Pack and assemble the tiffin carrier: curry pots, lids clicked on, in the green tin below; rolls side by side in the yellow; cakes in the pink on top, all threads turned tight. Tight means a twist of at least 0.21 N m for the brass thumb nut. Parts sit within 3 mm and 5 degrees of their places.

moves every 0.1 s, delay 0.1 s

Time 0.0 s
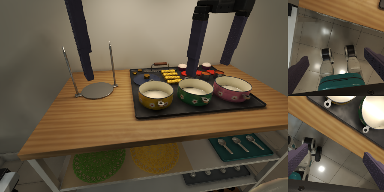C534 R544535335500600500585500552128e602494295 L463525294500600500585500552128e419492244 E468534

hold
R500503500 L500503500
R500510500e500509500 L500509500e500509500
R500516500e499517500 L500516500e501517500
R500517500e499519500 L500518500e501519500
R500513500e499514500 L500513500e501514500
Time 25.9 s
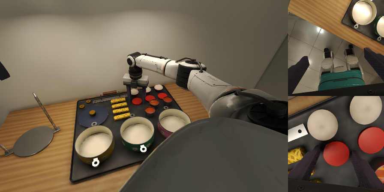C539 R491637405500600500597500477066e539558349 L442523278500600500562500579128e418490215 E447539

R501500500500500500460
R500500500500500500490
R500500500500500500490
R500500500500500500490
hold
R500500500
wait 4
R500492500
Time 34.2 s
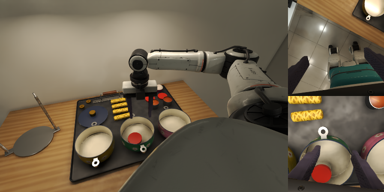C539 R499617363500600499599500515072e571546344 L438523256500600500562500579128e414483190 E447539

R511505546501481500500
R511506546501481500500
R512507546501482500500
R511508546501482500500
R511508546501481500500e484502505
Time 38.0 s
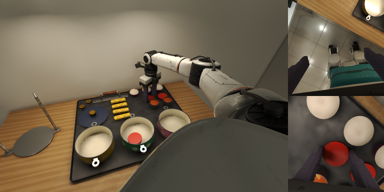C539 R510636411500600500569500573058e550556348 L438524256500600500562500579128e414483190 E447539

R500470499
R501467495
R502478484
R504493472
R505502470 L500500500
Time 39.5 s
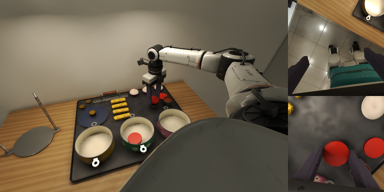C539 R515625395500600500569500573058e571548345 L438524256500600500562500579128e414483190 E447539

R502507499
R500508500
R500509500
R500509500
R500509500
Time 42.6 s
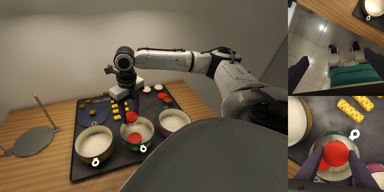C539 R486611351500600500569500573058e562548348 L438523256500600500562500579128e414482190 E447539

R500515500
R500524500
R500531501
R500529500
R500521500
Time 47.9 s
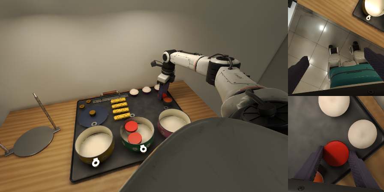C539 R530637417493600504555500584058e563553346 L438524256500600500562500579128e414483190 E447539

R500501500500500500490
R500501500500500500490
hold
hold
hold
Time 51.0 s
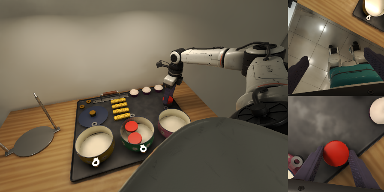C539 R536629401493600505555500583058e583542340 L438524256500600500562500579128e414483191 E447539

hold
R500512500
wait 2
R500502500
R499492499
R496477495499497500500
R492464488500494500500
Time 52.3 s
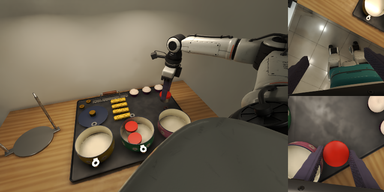C539 R526611386493600503534499594058e589535335 L438523256500600500562500579128e414483190 E447539

R476499461499481500500
R476500461499482500500
R476500461499482500500
R476501462499482501500
R477502462499482501500
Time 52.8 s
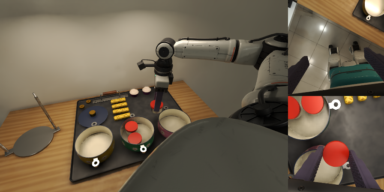C539 R513610364493600500499500600058e587536336 L438524256500600500562500579128e414483190 E447539

R478502464500483500500
R480503468500485500500
R486503477499489500500
R491502485499493500500
R495500493
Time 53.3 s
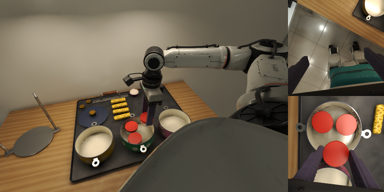C539 R503611348493600498473500596058e582541339 L438524256500600500562500579128e414483190 E447539

R499500498500499500500
hold
hold
R500510500
R500520500
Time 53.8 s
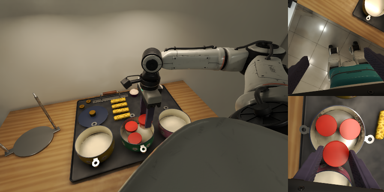C539 R502612347493600498471500596058e582541340 L438524256500600500562500579128e414483190 E447539

R500528500
R500531500
R500525499
R501516499
R500508500
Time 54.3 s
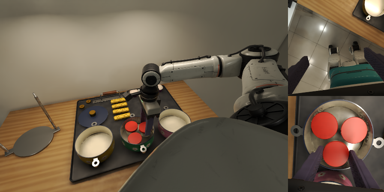C539 R502626347493600498471500596058e581544340 L438524256500600500562500579128e414483190 E447539

R500503500500500500510
R500500500500500500508
hold
hold
hold
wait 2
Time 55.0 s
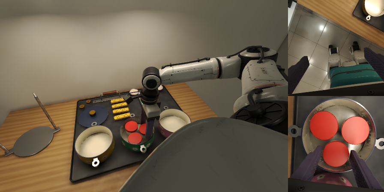C539 R502627347493600498471500596068e581544340 L438524256500600500562500579128e414483190 E447539

hold
hold
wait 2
R500490500
R500479500
R499472500500501500500
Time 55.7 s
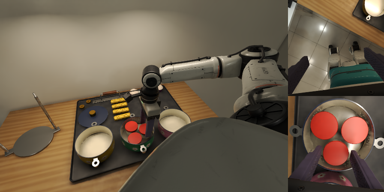C539 R502623347492600498471500596066e581543340 L438524256500600500562500579128e414483190 E447539

R498472499500504500460
R492482498499513499460
R487495496498523498460
R481503495498532498460
R478505493498538497500
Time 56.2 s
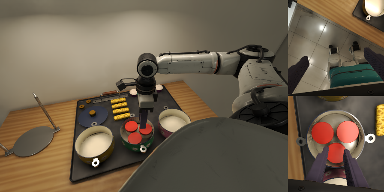C539 R497615345494600498503502600026e576546342 L438524256500600500562500579128e414483190 E447539

R476504492499540497500
R476504493499541497500
R476504493499542498500e471513507
R476504493500541498500
R477504492500540498500
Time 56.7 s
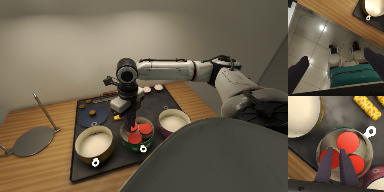C539 R484618342498600499572502569016e560555347 L438523256500600500562500579128e414483190 E447539

R478504493500538498500
R483503495500529499500
R489502497501519500500
R495501498501510500500
hold
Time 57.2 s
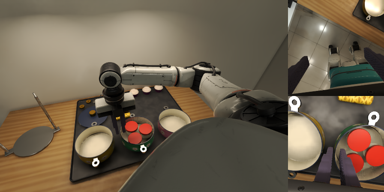C539 R476619339500600500596500529016e550561347 L438523256500600500562500579128e414483190 E447539

hold
hold
R500507500
R500514500
R500521500
R500523500
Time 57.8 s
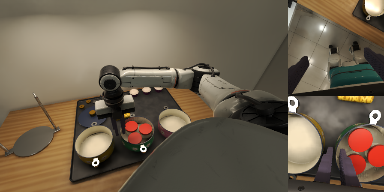C539 R476623339500600500596500529016e551562347 L438523256500600500562500579128e414483190 E447539

R500521500
R500515500
R500508500
hold
R500500500500501500500
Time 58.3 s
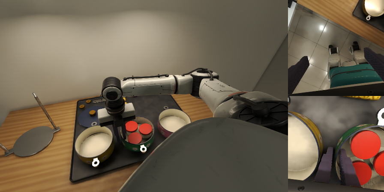C539 R476631339500600500596500529016e551565346 L438523256500600500562500579128e414483190 E447539

R500499500500501500484
hold
hold
R500500500
hold
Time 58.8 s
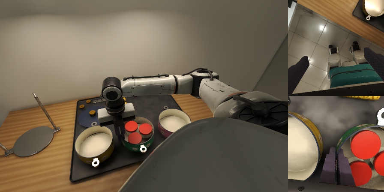C539 R476631339500600500596500528005e551564346 L438523256500600500562500579128e414483190 E447539

hold
R500491500
R500482500
R500474501
R500470500
R500469500
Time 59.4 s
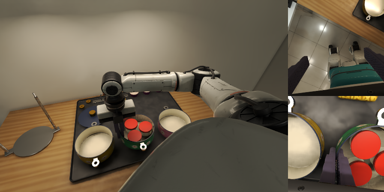C539 R476624339499600500596501528005e551562347 L438523256500600500562500579128e414483190 E447539

R500470500
R500474500
R500478500
R501487500
R501495500
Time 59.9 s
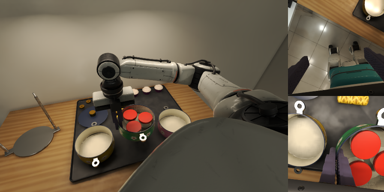C539 R476610339499600500596501528005e550558348 L438523256500600500562500579128e414483190 E447539

hold
R500498500
B500500501
R500498500500500498500 B500500509
B500500523
B500500539
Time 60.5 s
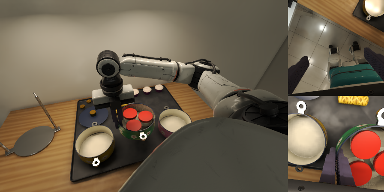C539 R476610339500600499596501528005e547558348 L438523256500600500562500579128e414483188 E447539

R499498499 L499500498 B500500552
R499498499501499498500 B500500562
B500500568
B500500569
B500500566
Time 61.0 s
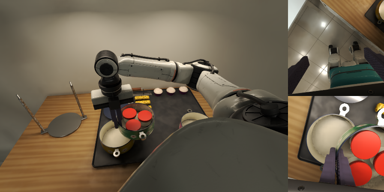C539 R475610339500600500596500529005e545559349 L438523256500600500562500579128e415483187 E447539

B500500559
B500500548
B500500534
B500500519
R502499500
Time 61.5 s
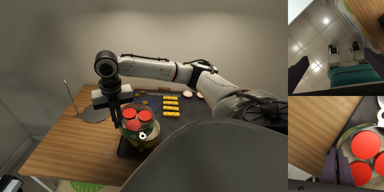C539 R475610339501600500596499529005e548559348 L438523256500600500562500579128e414483189 E447539

R502499500500501499500 L501500501
hold
R501498500
R501498500501500499500
hold
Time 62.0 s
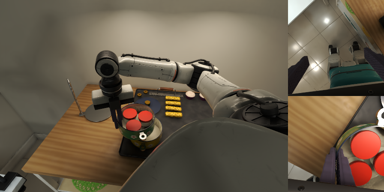C539 R476610339500600500596500528005e549558348 L438523256500600500562500579128e414483190 E447539

R500498500
hold
hold
hold
R498493502500497499500
R496488504500494499500
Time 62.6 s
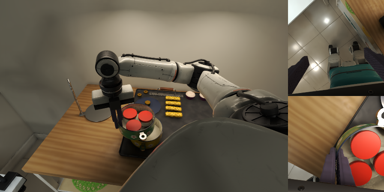C539 R476610339500600500596500529005e548558348 L438523256500600500562500579128e414483190 E447539

R494483506501491499500
R492481507501489499500e489491503
R492480507500489498500e491483505
R492480507500489498500e491481505
R492479508501488499500e491484503
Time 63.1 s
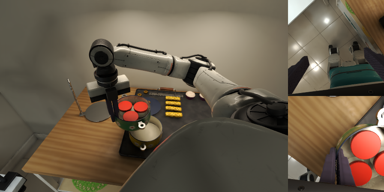C539 R472601343500600499589500546005e544552350 L438523256500600500562500579128e414483190 E447539

R492479508501488499500e492483503
R492480508501489499500e491483502
R491480508501489499500e493482502
R491479508501489499500e491482501
R492480507501489499500e490486501 Le500501500
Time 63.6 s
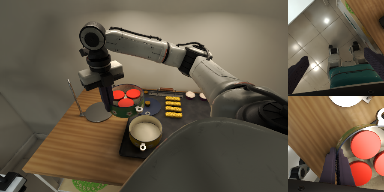C539 R467591347500600500576500565005e539543351 L438524256500600500562500579128e414482190 E447539

R491479508501489499500e491484501
R492480508501488499500e491485500
R492478508501488499500e492482499 Le500497500
R492480507501489499500e492479498
R492481508502489499500e492482498
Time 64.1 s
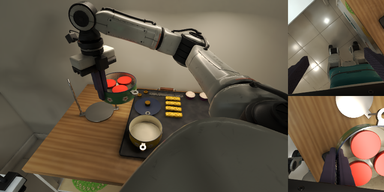C539 R463581351500600499560500580005e534534351 L438524256500600500562500579128e414483190 E447539

R491481508502489499500e491482497
R491483508501489499500e491486497
R492487508501489499500e491492497
R491488508502488500500e492490497
R492491508502488500500e493489497
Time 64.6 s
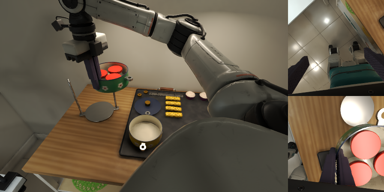C539 R458573356500600499541500591005e529527349 L438524256500600500562500579128e414483190 E447539

R492492508502489499500e492489496
R492495508501489499500
R491497508501489500500
R491498508502489500500
R492499508502489500500
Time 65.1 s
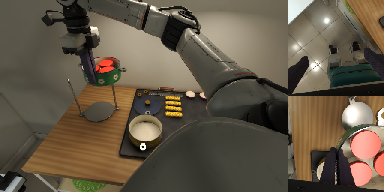C539 R453570360500600499520501598005e524524348 L438523256500600500562500579128e414482190 E447539

R492499508502489500500
R492499508502489500500
R492498508502488499500
R491498507501488499500
R491499508501489500500
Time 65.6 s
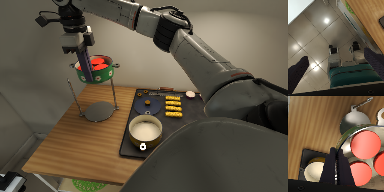C539 R449571364501600499498501600005e517524346 L438523256500600500562500579128e414482190 E447539

R492499508502489501500
R492499508502489501500
R493498507502491500500
R494498505502493500500
R497498503502496500500
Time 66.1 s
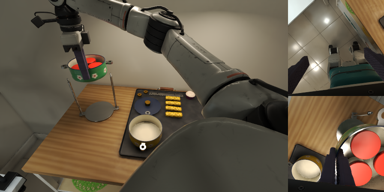C539 R445571368501600499478501598005e512524344 L438523256500600500562500579128e414482190 E447539

hold
R500498500502500501500
hold
R500498500501500501500
R500499501
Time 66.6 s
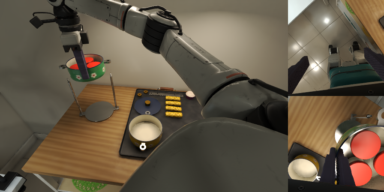C539 R444572369500600500476500597005e512524344 L438523256500600500562500579128e414482190 E447539

R500507501
R500517501501499500500
R500525501e505510504
R500527501e506510504
R500525500502500501500e507509504
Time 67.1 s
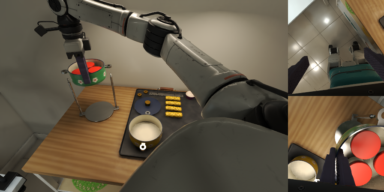C539 R444581369501600499475501597005e514529345 L438524256500600500562500579128e414483190 E447539

R500520500
R500517500
R500518500
R499524500
R500530501
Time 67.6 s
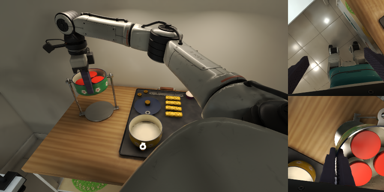C539 R444592369500600501475500597005e515534347 L438523256500600500562500579128e414482190 E447539

R500531500
R500531500
R500531500
R500531501
R500531500e499511499
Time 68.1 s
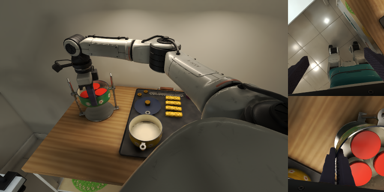C539 R444611369500600500475500597005e516542347 L438523256500600500562500579128e414482190 E447539

R500531500e497511498 Le499499500
R499528500e496511499
R500525500e499512499
R499516501e499507499
R500511500e498505500
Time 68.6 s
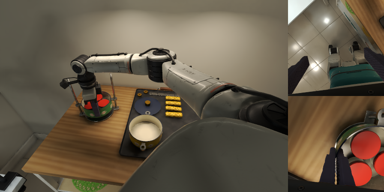C539 R444628369500600500475500597005e515549345 L438524256500600500562500579128e414483190 E447539

R500504500
R500502500500500500510
hold
hold
hold
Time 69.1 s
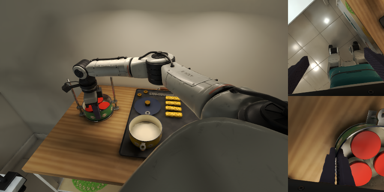C539 R444630369500600500475500597005e514550345 L438523256500600500562500579128e414483190 E447539

hold
R501500500
hold
hold
R500491500
R500480500
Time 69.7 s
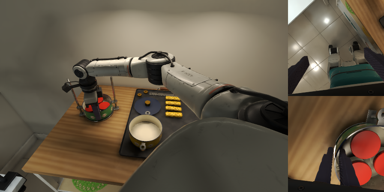C539 R444630369500600500475500597015e514549345 L438523256500600500562500579128e414483190 E447539

R500467500
R502461500500500500520
R511466502500501500500
R523476504500503500500
R536483507499504500500e536488510
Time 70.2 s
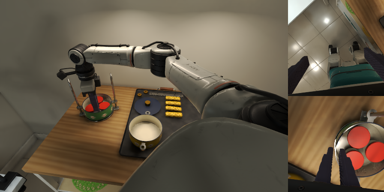C539 R447613370500600500476500597015e522542349 L438523256500600500562500579128e414483190 E447539

R545486509499505500500e544490509
R550491510499506499500
R551497510500506499500
R551504510500506499500
R551508510499506500500
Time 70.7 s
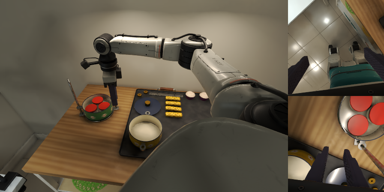C539 R473608375500600501486499599035e547540351 L438524256500600500562500579128e414483190 E447539

R551510510499506500500
R551512510499506500500
R550513510500505499500
R550513509500505499500
R550513509500506499500
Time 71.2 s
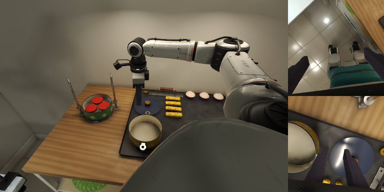C539 R500614380500600500497500600035e570541346 L438524256500600500562500579128e414483190 E447539

R550512510500506500500
R550512510500506500500
R550513510500506500500
R549513510500505500500
R547512509500505500500
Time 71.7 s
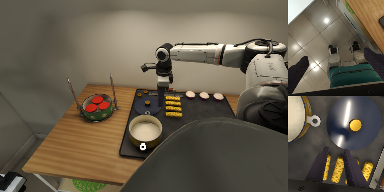C539 R528621385500600500508500600035e586539337 L438524256500600500562500579128e414483190 E447539

R536509507500504499500
R524506505500503499500
R512503503
hold
hold
